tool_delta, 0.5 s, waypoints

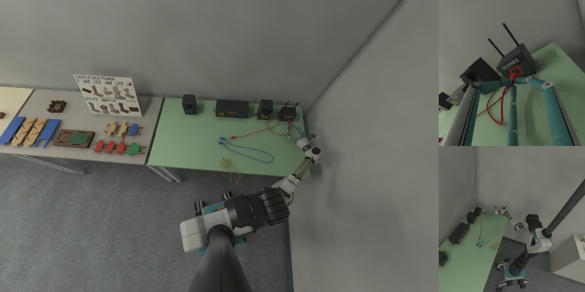R 520 1049 615, -29 20 93, 40 91 -7, 8, tips 0 -8 200, 12 7 200, -5 8 200. Base. Camera 1098, 0 92 40, 100 1 0

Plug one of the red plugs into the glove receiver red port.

R503503516500500499492t500505499i500500500m506492497 B500500500
